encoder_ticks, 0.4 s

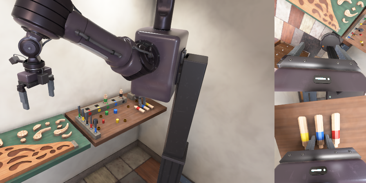R joints 48 76 -102 78 -49 7 -63, 238 -501 25, -24 11 -96, 42 91 0, 35. L joints 146 55 -143 116 -75 24 140, 427 306 400, 0 0 -100, 0 -100 0, 110. Torso joints 897. Base. Camera -122 764 765, 28 -86 -43, -93 -36 9
2589,2910,886,2934,1488,2133,1334,35,3712,2676,416,3366,1199,2323,3637,110,897,0,0,2048

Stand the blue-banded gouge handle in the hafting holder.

2579,2897,884,2920,1501,2130,1337,35,3712,2677,416,3366,1199,2323,3637,110,897,0,0,2048
